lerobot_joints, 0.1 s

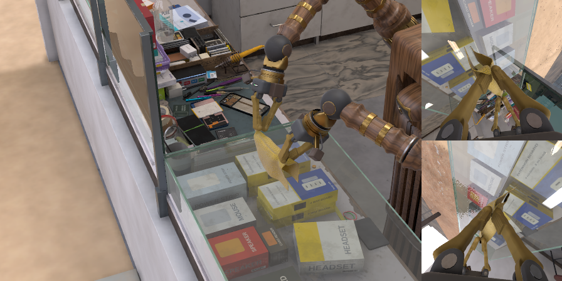R joints 144 2 25 85 -3 -31 -81, 587 -43 255, 39 36 -85, -90 -6 -44, 2. L joints 100 35 99 93 -95 -74 -31, 580 103 256, 44 -31 -84, 89 6 44, 1. Torso joints 319. Camera 1174 1350 1365, -24 -76 -61, -94 34 -5
{"right_j1.pos": 143.7, "right_j2.pos": 2.2, "right_j3.pos": 24.6, "right_j4.pos": 85.2, "right_j5.pos": -3.4, "right_j6.pos": -31.4, "right_j7.pos": -81.3, "right_grip.pos": 2, "left_j1.pos": 100.1, "left_j2.pos": 35.1, "left_j3.pos": 99.1, "left_j4.pos": 92.6, "left_j5.pos": -94.7, "left_j6.pos": -73.9, "left_j7.pos": -31.5, "left_grip.pos": 1, "t1.pos": 319.0}

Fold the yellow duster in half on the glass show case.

{"right_j1.pos": 146.4, "right_j2.pos": 2.1, "right_j3.pos": 23.8, "right_j4.pos": 94.4, "right_j5.pos": -5.3, "right_j6.pos": -13.4, "right_j7.pos": -82.3, "right_grip.pos": 0, "left_j1.pos": 99.8, "left_j2.pos": 38.9, "left_j3.pos": 96.8, "left_j4.pos": 101.4, "left_j5.pos": -107.0, "left_j6.pos": -67.0, "left_j7.pos": -26.4, "left_grip.pos": 0, "t1.pos": 318.9}
